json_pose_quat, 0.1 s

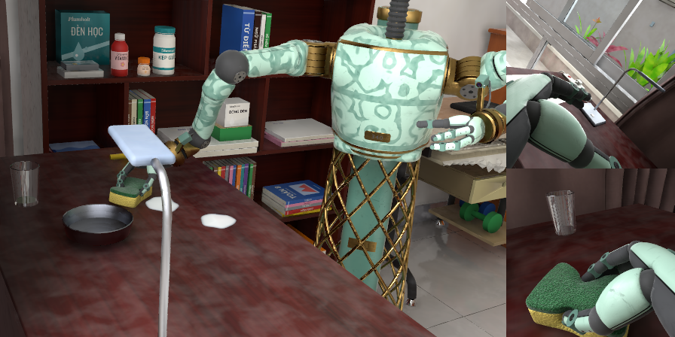R 338 -515 22, 75 -5 -66, -4 -100 4, 36, tips 14 16 105, 18 63 105, 4 65 105. L 434 96 280, 26 -96 -15, -97 -26 2, 81, tips 13 10 103, 18 -89 104, 3 -89 105. Camera 1553 39 567, -92 -21 -34, -25 96 9
{"right": {"position": [0.338, -0.515, 0.022], "rotation": [0.026, 0.912, -0.008, 0.409], "gripper": 0.036, "thumb": [0.014, 0.016, 0.105], "index": [0.018, 0.063, 0.105], "middle": [0.004, 0.065, 0.105]}, "left": {"position": [0.434, 0.096, 0.280], "rotation": [0.402, 0.605, -0.456, 0.515], "gripper": 0.081, "thumb": [0.013, 0.010, 0.103], "index": [0.018, -0.089, 0.104], "middle": [0.003, -0.089, 0.105]}}

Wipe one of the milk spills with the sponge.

{"right": {"position": [0.346, -0.479, 0.019], "rotation": [0.023, 0.913, -0.009, 0.407], "gripper": 0.022, "thumb": [0.013, 0.021, 0.104], "index": [0.018, 0.060, 0.105], "middle": [0.003, 0.062, 0.105]}, "left": {"position": [0.434, 0.095, 0.280]}}
